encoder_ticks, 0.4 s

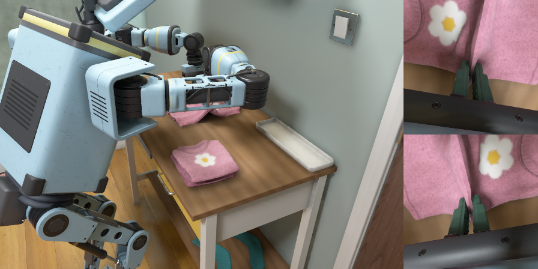R joints 118 39 -88 106 89 -81 -2, 509 -132 67, 6 16 -99, 93 -36 -1, 8. L joints 118 8 -88 72 94 -84 -48, 552 -28 64, -6 -16 -99, -93 38 0, 8. Torso joints 367. Base. Camera -391 -940 659, 62 58 -52, 69 -73 1
3389,2486,1041,3249,3062,1127,2027,8,3386,2139,1046,2873,3122,1090,1501,8,367,0,0,2048

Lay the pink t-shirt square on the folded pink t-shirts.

3429,2477,1074,3199,3110,1076,1989,7,3432,2102,1065,2789,3156,1046,1461,7,368,0,0,2048
